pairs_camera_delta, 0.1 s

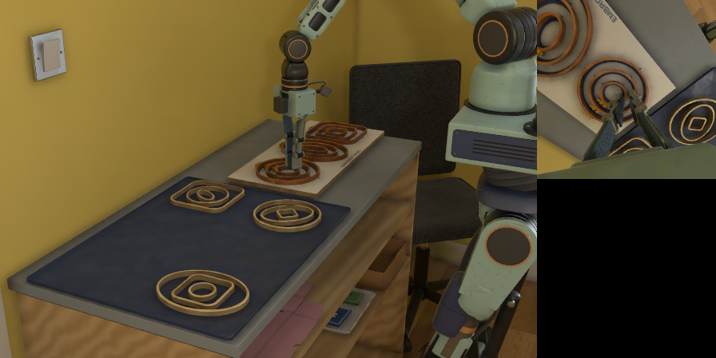R 62 -48 1791, 0 93 37, 58 30 -76, 13. Base. Camera 693, 0 -93 -38

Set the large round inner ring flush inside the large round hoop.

position x=-14 y=-6 z=-39 rotation rx=+0.0 ry=+0.5 rz=+0.2 | base forward=+0 left=+0 turn_left=+0.0
